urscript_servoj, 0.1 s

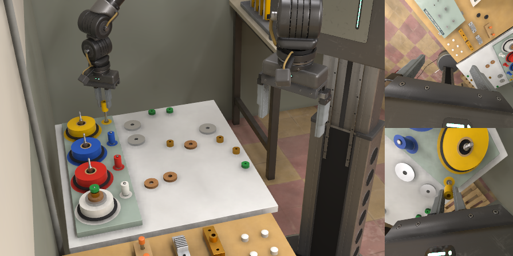R joints 64 82 -102 79 -53 4 -112, 321 -682 93, 0 0 -100, 35 -94 0, 21. L joints 126 6 -126 73 -71 43 152, 603 142 468, 0 0 -100, 0 -100 0, 110. Torso joints 934. Base. Camera 1431 542 1041, -66 -51 -54, -60 80 -3
servoj([1.1209, 1.4387, -1.7809, 1.3764, -0.9171, 0.0622, -1.9605]) # right
rq_move(207) # right
servoj([2.1964, 0.1100, -2.2032, 1.2698, -1.2424, 0.7512, 2.6540]) # left
rq_move(0) # left
set_torso([0.934])
set_base([0.000, 0.000, 0.0000])

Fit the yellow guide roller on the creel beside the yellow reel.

servoj([1.0763, 1.4069, -1.7947, 1.3376, -0.8600, 0.0760, -1.9572]) # right
rq_move(224) # right
servoj([2.1962, 0.1093, -2.2038, 1.2685, -1.2424, 0.7519, 2.6534]) # left
set_base([0.000, 0.000, -0.0003])
